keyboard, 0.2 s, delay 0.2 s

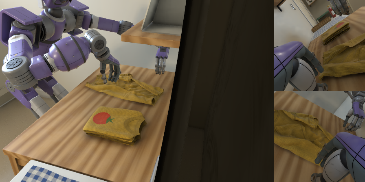R -118 462 926, -6 99 -8, 56 10 82, 22, tips 15 28 124, 21 65 125, 4 66 125, -13 66 122. L 134 510 1139, -6 94 -34, 17 35 92, 25, tips 15 -27 124, 21 -66 125, 4 -66 125, -13 -67 121. Base. Camera 592, 2 49 87, 100 -3 0

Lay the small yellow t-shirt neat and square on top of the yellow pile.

R> d3 f7 w20 e4 x1 L> x1
